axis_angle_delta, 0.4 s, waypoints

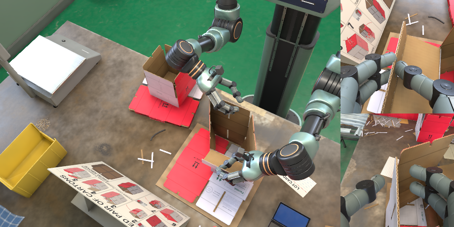R 440 1 300, 4 87 -49, 99 5 16, 30, tips 0 -24 146, 12 23 147, -12 23 147. L 631 62 246, 23 -71 -67, -97 -22 -10, 0, tips 0 4 144, 12 -9 146, -12 -9 146. Base. Camera 943 203 1151, -37 -36 -85, -55 83 -12

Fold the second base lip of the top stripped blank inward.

right position: 0.2 0.0 -1.1; rotation: -0.77 -0.23 -0.60 0.1; gripper: 3.0; thumb: 0.0 0.0 0.0; index: 0.0 0.0 0.0; middle: 0.0 0.0 0.0
left position: 0.0 0.0 0.0; rotation: -0.89 -0.10 0.44 0.1; thumb: 0.0 -2.6 -1.6; index: 0.0 2.8 -1.7; middle: 0.0 2.6 -1.5
